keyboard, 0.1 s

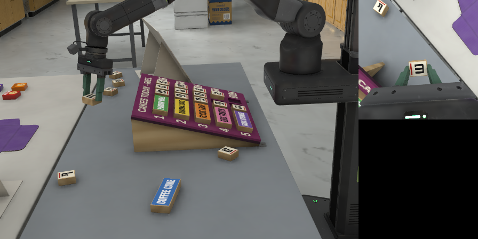R -296 476 1406, -17 97 -16, -80 -4 60, 45. Base. Camera 1424, -2 38 93, 100 5 0

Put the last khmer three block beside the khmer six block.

> d24 r4 w9 q2 x11
